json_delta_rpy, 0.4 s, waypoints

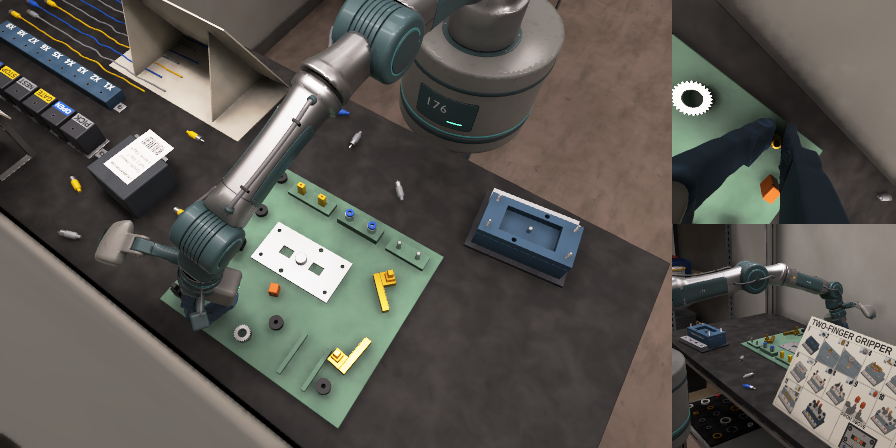R 858 -164 22, 25 -22 -94, 34 -89 30, 13. Base. Camera 948 195 810, -41 -27 -87, -53 85 -1

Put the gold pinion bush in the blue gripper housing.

{"arm": {"position": {"x": -24.2, "y": 22.9, "z": 39.9}, "rotation": {"roll": -0.2, "pitch": 3.8, "yaw": 10.5}, "grip": 0.08}, "base": {"forward": 0.6, "left": 0.1, "turn_left": 0.0}}
